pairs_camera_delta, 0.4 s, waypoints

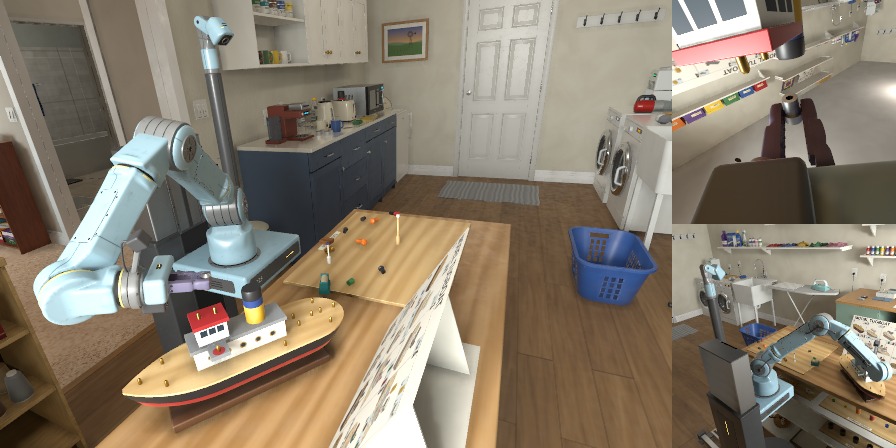R -226 99 632, 97 -3 26, -25 -33 91, 16. Base. Camera 1390, -6 -92 -39

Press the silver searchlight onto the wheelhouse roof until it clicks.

position x=-16 y=+26 z=-16 rotation rx=+1.4 ry=+9.6 rz=-1.2 grip=-16 | base forward=+0 left=+0 turn_left=+0.0
